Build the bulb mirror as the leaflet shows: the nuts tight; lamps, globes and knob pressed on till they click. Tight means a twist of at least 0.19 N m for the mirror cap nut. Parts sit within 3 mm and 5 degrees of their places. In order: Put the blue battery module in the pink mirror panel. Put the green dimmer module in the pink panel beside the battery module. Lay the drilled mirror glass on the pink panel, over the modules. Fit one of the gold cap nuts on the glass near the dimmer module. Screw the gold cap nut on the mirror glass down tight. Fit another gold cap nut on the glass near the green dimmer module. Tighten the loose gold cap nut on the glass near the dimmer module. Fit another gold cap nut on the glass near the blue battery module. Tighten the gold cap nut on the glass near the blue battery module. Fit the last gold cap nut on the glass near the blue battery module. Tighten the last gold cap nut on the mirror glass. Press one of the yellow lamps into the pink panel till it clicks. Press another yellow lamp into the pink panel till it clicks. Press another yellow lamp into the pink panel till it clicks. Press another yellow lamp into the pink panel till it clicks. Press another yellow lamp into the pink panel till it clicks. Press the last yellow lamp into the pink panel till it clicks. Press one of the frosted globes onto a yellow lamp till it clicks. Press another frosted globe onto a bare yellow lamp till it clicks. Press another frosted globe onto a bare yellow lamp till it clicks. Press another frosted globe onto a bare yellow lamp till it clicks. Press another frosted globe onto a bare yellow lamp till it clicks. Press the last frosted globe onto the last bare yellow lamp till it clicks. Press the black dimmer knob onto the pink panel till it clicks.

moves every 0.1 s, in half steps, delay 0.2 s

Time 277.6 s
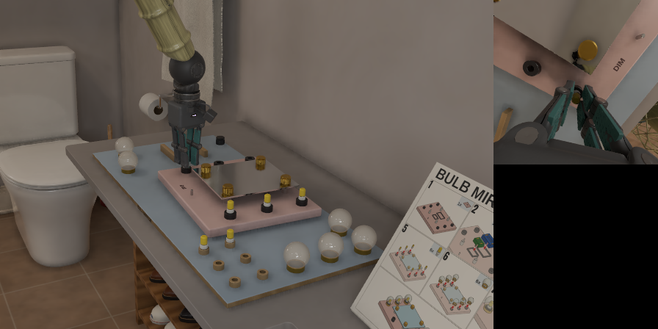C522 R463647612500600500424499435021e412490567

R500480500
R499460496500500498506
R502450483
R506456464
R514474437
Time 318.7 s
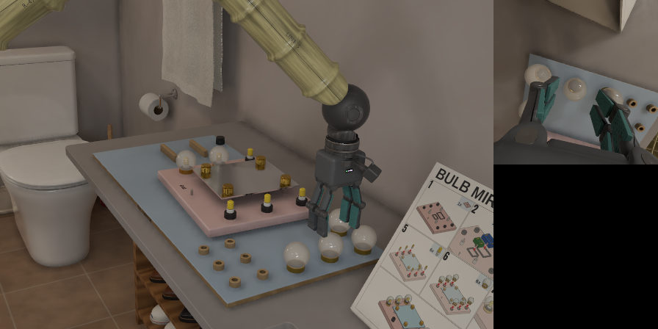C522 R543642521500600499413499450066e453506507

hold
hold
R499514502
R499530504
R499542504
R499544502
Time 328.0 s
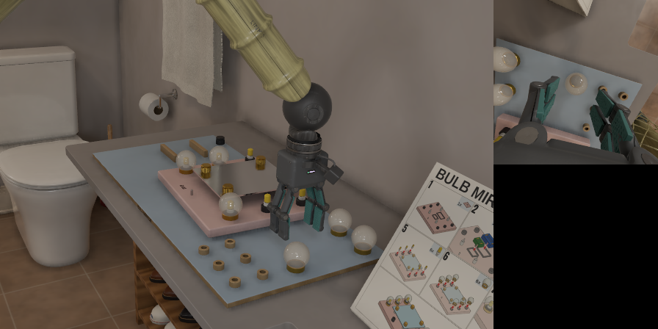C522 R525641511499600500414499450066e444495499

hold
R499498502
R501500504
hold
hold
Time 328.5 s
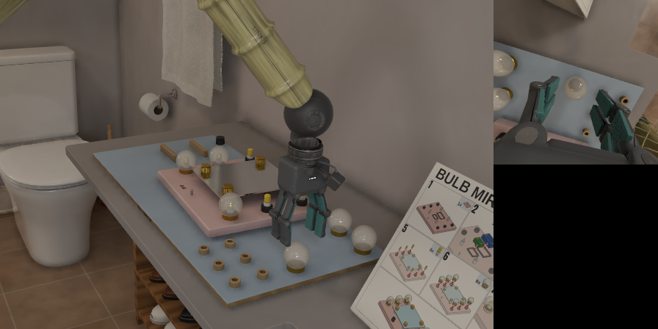C522 R525642511499600500414499450066e445495499

R498498500
hold
hold
R498514500
R498530500
R498542499
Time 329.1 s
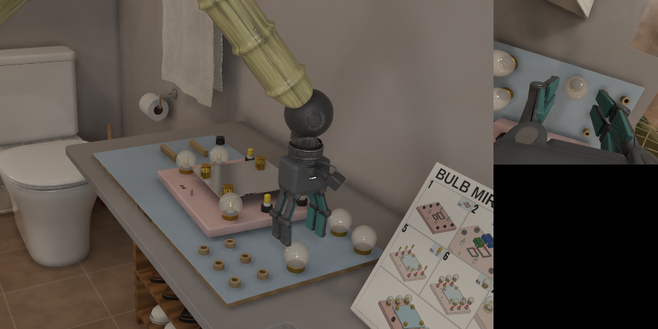C522 R525642511499600500414499450066e445495500

R500544498
R498538500
R499524502
R499512502
R498504500
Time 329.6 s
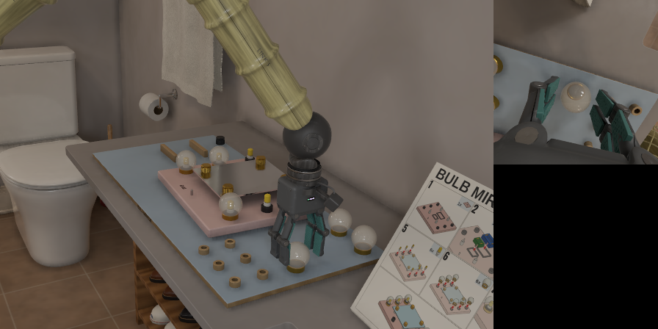C522 R525653511499600500414499450066e450502501

hold
R498498500500500500474
hold
hold
R500500500
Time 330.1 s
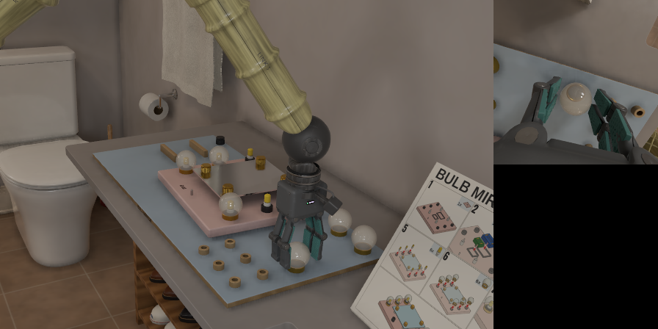C522 R525654511499600500414499450050e450502501

R500498502
R496488511
R491476525e486484511
R487466548e480476527
R482464570e478474544
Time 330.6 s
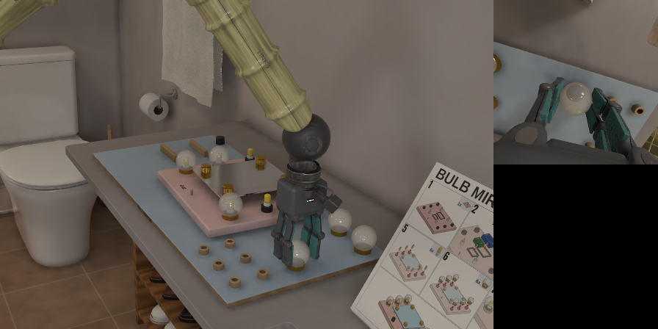C522 R524652513499600500414499450049e449501502

R479462583498500500500e476474553
R476462588
R475460592
R475460592
R477460594
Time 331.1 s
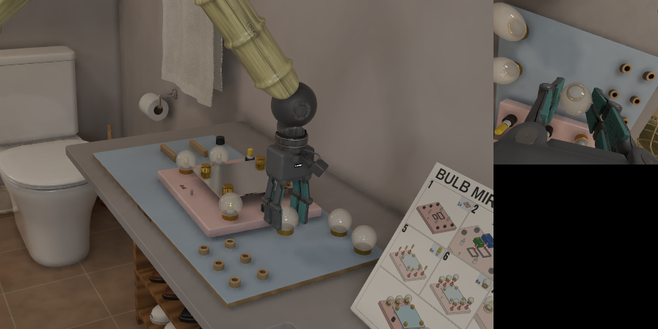C522 R519642535500600499414499450049e442494516

R477462594
R479470583e475486541
R482484570
R489510548
R492534529
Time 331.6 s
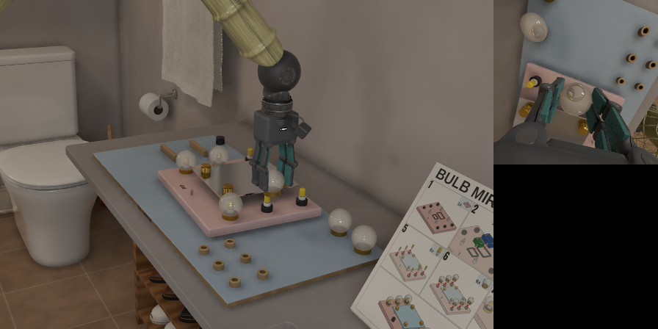C522 R513634558500600499414499450049e435490530

R496542511
R499536502
R498518500
hold
hold
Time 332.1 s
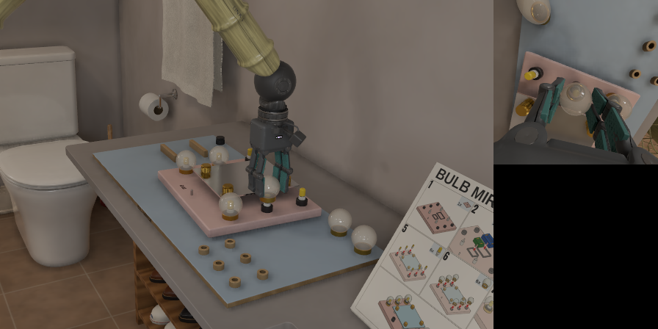C522 R513642562499600499414499450049e438494534

hold
R500500498
hold
R500500498
hold
hold
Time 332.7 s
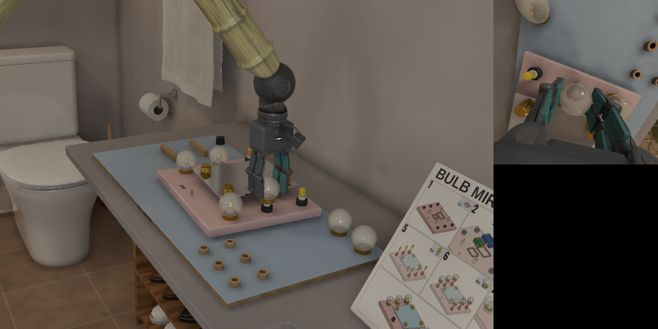C522 R512642561499600499414499450049e438494534

hold
R498504500
R499512502502500500500
R499516504
R500516502
R500510500
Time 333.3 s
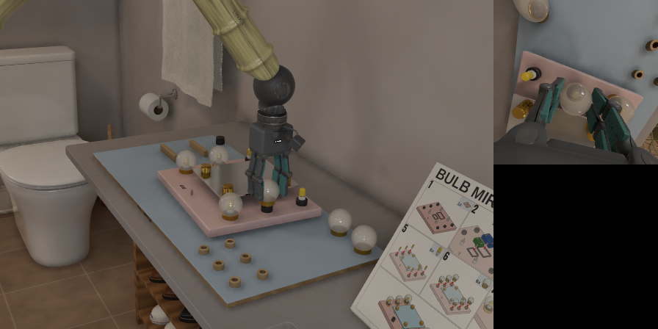C522 R512645562499600500414499450049e439495534

R498502500
hold
hold
R500510500
R500522500
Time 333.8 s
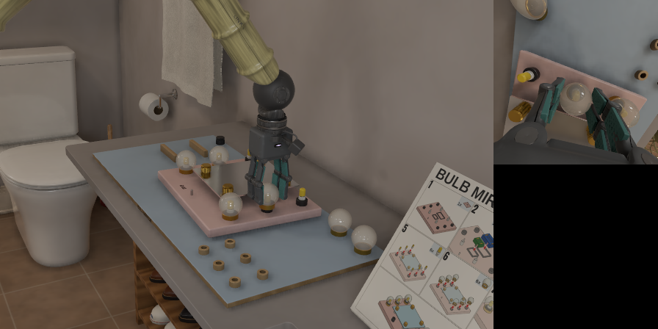C522 R512646561500600500414500450049e440496534

R500528500
R498524500
R498526500
hold
hold
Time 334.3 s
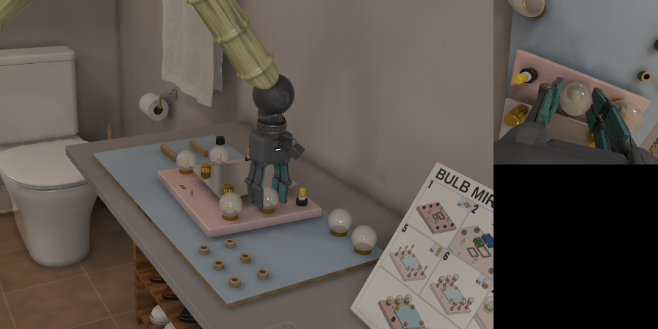C522 R512649562500600500414500450049e441498535

R500520498
R501518496
R501508496500500502490
R501498496
R501496496
hold
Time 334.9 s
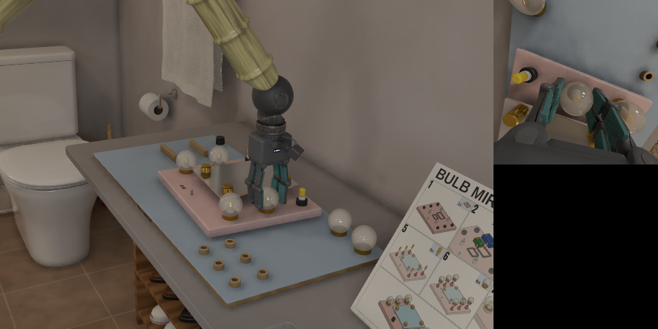C522 R512649562500600500414500449048e441498535

hold
hold
hold
R501496496498500500514
hold
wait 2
